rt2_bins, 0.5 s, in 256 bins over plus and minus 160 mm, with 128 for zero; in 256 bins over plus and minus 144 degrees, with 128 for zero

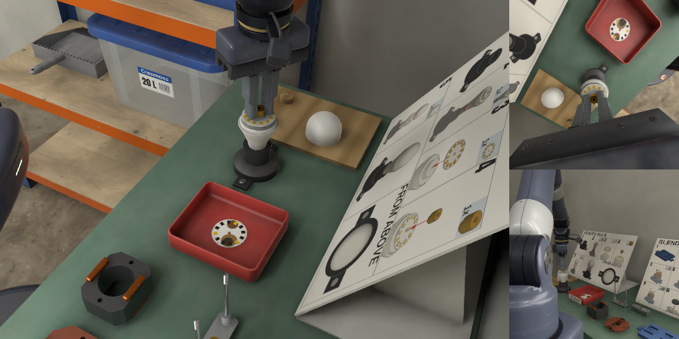R 500 170 116, 0 0 -100, -87 -49 0, 15. Camera 493 -394 547, 1 71 -70, 100 3 3

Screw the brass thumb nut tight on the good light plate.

0 128 127 128 128 128 95 231
